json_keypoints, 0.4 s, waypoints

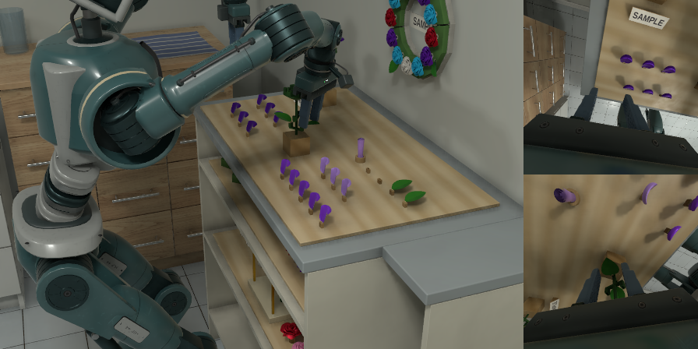R 487 -41 101, -9 15 -98, -84 -54 -1, 38. L 445 323 180, 0 0 -100, -5 -100 0, 46. Base. Camera -158 -1390 713, 32 83 -45, 93 -37 -2
{"right": {"points": [497.6, -59.2, 219.5, 511.1, -25.4, 101.6, 462.5, -56.5, 101.2]}, "left": {"points": [444.6, 323.5, 299.5, 443.1, 290.6, 179.5, 446.6, 356.4, 179.5]}, "base": [0.0, 0.0, 0.000]}

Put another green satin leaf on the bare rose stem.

{"right": {"points": [502.9, -68.8, 229.0, 516.4, -35.0, 111.1, 467.8, -66.1, 110.7]}, "left": {"points": [444.4, 323.7, 299.8, 442.9, 290.8, 179.8, 446.4, 356.5, 179.8]}, "base": [-0.4, 0.0, 0.000]}
